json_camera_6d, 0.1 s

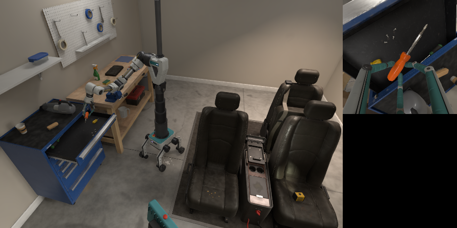R -805 6 1865, -34 82 46, -90 -15 -40, 33, tips 0 -23 202, 15 13 203, -22 14 202. Base. Camera 1748, 0 -80 -60
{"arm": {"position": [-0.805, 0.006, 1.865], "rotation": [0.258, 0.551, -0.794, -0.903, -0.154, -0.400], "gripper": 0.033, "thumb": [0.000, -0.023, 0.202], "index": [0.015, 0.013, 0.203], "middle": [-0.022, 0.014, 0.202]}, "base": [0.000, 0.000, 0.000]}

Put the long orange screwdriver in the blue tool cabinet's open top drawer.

{"arm": {"position": [-0.821, 0.056, 1.893], "rotation": [0.177, 0.614, -0.769, -0.939, -0.129, -0.319], "gripper": 0.018, "thumb": [0.000, -0.012, 0.199], "index": [0.006, 0.002, 0.200], "middle": [-0.018, 0.011, 0.202]}, "base": [0.000, 0.000, 0.000]}
